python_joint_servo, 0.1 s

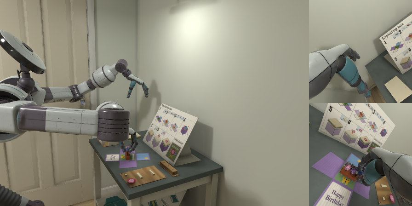R joints 123 36 -101 126 46 -95 102, 651 -50 865, 3 -9 -100, 98 -20 5, 14, tips 21 39 154, 34 73 155, 9 72 154. L joints 107 54 -46 95 62 -89 30, 834 370 1098, 0 0 -100, -100 0 0, 119, tips 22 14 152, 30 -130 154, 6 -130 154. Torso joints 352. Base. Camera 351 -1244 1400, 35 91 -21, 93 -36 2
right.servo_j([2.155, 0.628, -1.761, 2.203, 0.808, -1.651, 1.784])
right.gripper.move(0.014)
right.move_thumb(0.021, 0.039, 0.154)
right.move_index(0.034, 0.073, 0.155)
right.move_middle(0.009, 0.072, 0.154)
left.servo_j([1.866, 0.938, -0.808, 1.654, 1.076, -1.560, 0.517])
left.gripper.move(0.119)
left.move_thumb(0.022, 0.014, 0.152)
left.move_index(0.030, -0.130, 0.154)
left.move_middle(0.006, -0.130, 0.154)
torso.move(0.352)
base.move(0.000, 0.000, 0.000)

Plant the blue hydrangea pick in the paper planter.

right.servo_j([2.152, 0.628, -1.762, 2.202, 0.804, -1.650, 1.785])
right.gripper.move(0.000)
right.move_thumb(0.022, 0.043, 0.153)
right.move_index(0.034, 0.070, 0.154)
right.move_middle(0.009, 0.071, 0.153)
